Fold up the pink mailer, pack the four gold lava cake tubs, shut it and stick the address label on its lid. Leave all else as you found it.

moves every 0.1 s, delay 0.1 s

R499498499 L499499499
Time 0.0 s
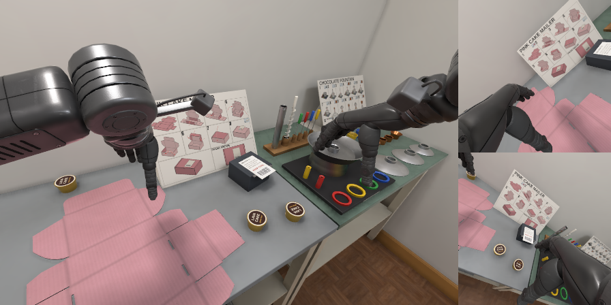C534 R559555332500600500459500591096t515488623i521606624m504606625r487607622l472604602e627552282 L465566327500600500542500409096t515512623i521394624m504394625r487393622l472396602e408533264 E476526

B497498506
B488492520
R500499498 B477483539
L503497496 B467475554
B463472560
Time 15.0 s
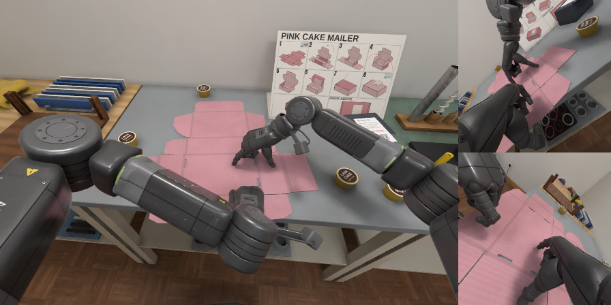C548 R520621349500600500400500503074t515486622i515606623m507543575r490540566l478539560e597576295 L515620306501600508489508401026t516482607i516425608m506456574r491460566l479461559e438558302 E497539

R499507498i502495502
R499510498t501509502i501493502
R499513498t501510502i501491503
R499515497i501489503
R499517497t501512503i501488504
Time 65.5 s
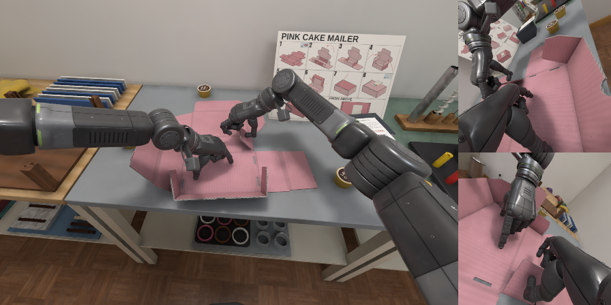C548 R507616373486599500401486502026t516518606i516575608m507543575r490540566l479539559e571571307 L491621345501600501415502448074t515516621i515396624m506456574r491460566l479461559e410541294 E497539

R487514500 Lt498490502
hold
hold
Rt501500500
Li500512503
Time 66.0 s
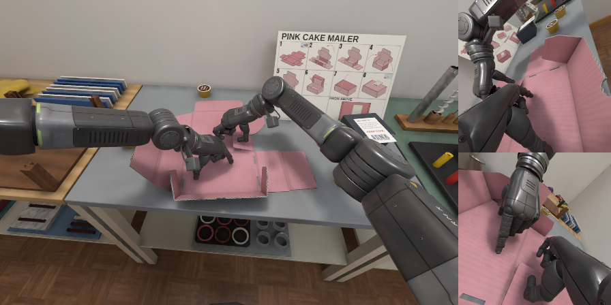C548 R502620373486599500401486502026t516518606i516575608m507543575r490540566l479539559e566573307 L491621345501600501415502448074t515516621i516396624m506456574r491460566l479461559e410541294 E497539

hold
hold
R501501500
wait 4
Lt498489503
hold
hold
R513490502t500500501
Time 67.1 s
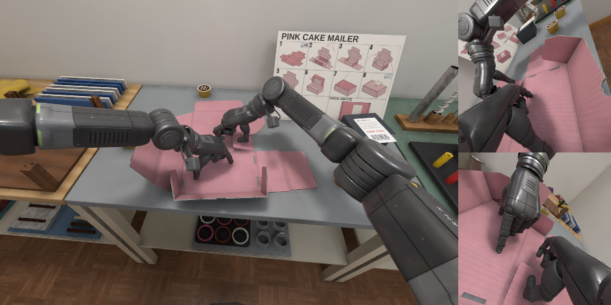C548 R502620373486599500401486502026t517518606i516575608m507543575r490540566l479539559e566573307 L491621345502600501414502448074t515516621i515397625m506456574r491460566l479461559e410541294 E497539

R525480502
R536476501t501500501e529488498
R536481497t500501500e531491496 Lt498489502
R537483492t499500500 Lt498490502
R535485486500501499500
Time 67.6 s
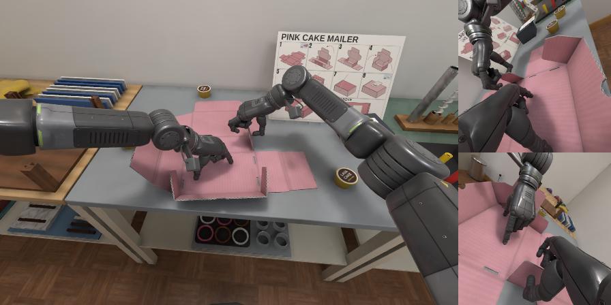C548 R516612372486599500401486502025t517519607i516575608m507543575r490540566l479539559e577570306 L491621345501600501415502448074t515515621i515397624m506456574r491460566l479461559e410541295 E497539

R536487481502501499500
R538493477504502499500 Lt498492501
R542502476505503498500
R544509477506503498500e548504467
R545514478506503498500e545502465 Li501512503
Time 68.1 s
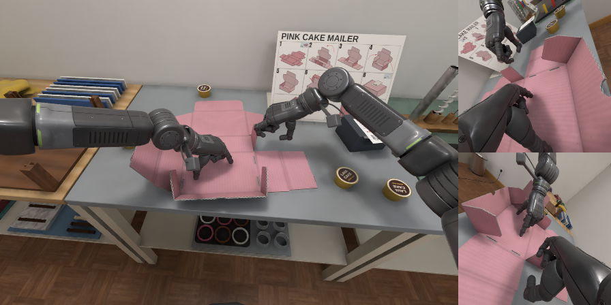C548 R536608362489599507401489505026t516519607i516575608m507543575r490540566l479539559e600571296 L491621345501600501415502448074t515516621i515397624m506456574r491460566l479461559e410541295 E497539

R546515478506504498500 Lt498491502
R543516479506504498500
R539517482506503498500
R529520486504502498500
R519522490503502498500
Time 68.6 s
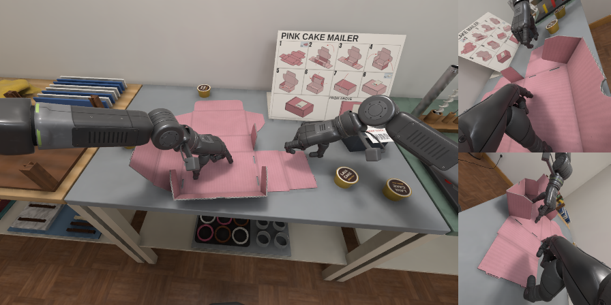C548 R557615352493598519401491510026t516519607i516575608m507543575r490540566l479539559e619572278 L491621345501600501415502448074t514516621i515397625m506456574r491460566l479461559e409541295 E497539

R507522496
R499520499
R493514501 Li502512503
R491506501
R491501501
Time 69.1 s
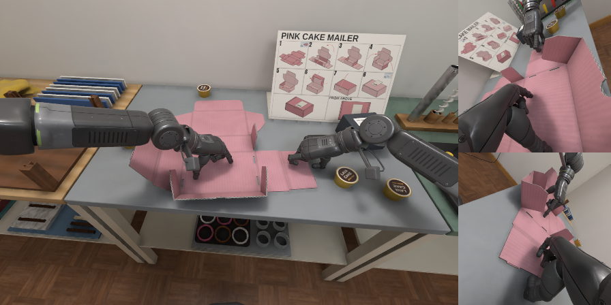C548 R559624350494598521401492511026t516519607i516575608m507543575r490540566l479539559e622575273 L491621345501600501415502448074t514516621i515397625m506456574r491460566l479461559e409541295 E497539

R491500501
R494500501
Rt500501499
hold
Rt500502498
hold
Rt500503498
Rt501503498
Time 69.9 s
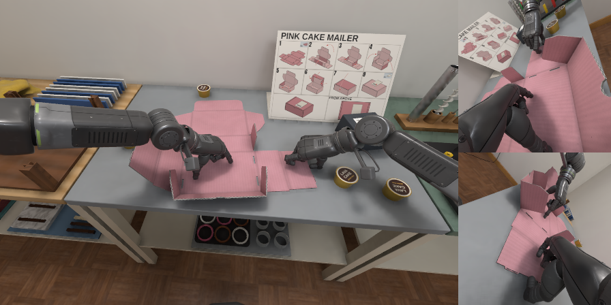C548 R557624350495598521401492511027t516517607i516575608m507543575r490540566l479539559e621575274 L490621345501600501415502448074t514516621i515397625m506456574r491460566l479461559e409541294 E497539

R496499501 Lt498491502
Rt502503498
R495498500
R494498500
hold
R494496500
R493492500
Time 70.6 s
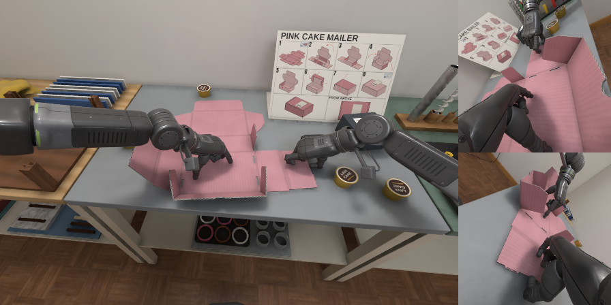C548 R557624350495598521401492511026t517518607i516575608m507543575r490540566l479539559e621575274 L490621345502600501415502448074t514516621i515397625m506456574r491460566l479461559e409541294 E497539

R492486500500500502500
R491482500500500503500t502503498 Lt498491501
R489478500500500504500t502504497
R488476500500500504500e501492502 Lt498491502
R492486500
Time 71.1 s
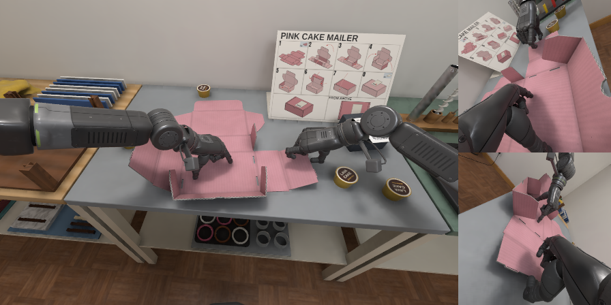C548 R555616350491597522401489511026t517518606i516575608m507543575r490540566l479539559e622573274 L490621345501600501415502448074t514516621i515397625m506456574r491460566l479461559e409541294 E497539

R500504500499500500500t501503498
R506519500499500498500
R508523501499500497500t500500499
R506522501499500497500t501500500 Lt499491502
R506520501t501499500 Lt499490502
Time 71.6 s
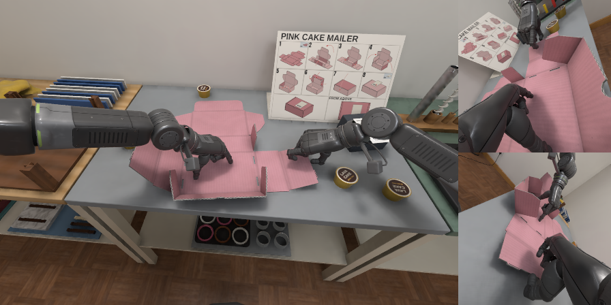C548 R558620350493597521401490511023t517521605i516575608m507543575r490540566l479539559e622573274 L490621345501600501415502448073t514515621i515398625m506456574r491460566l479461559e409541295 E497539

R504515501 Lt499491502
R503507501t499498501
hold
hold
Rt499499501
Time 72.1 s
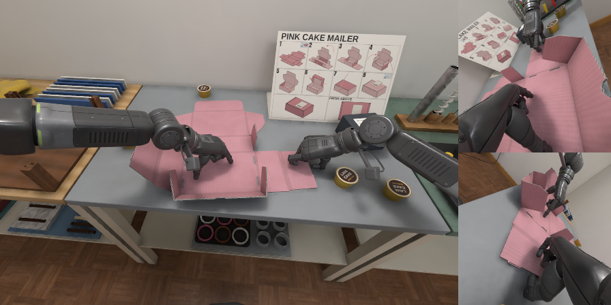C548 R560624350494598521401491511025t517519606i516575608m507543575r490540566l479539559e622575273 L491621345501600501415502448073t515515621i516397625m506456574r491460566l479461559e409541295 E497539

Lt498492501
hold
R499500501
R498500501 Lt498492502
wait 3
Lt499491502i501511502
hold
R497500501
R493500501
